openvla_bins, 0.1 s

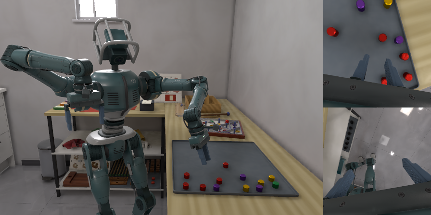R -284 61 874, -1 96 26, -81 15 -57, 110. L 195 231 1023, 30 95 6, -52 22 -82, 36. Base. Camera 583, 1 -96 -26

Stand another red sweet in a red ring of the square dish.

128 128 128 128 128 128 255 123 137 112 127 129 125 83 128 128 128
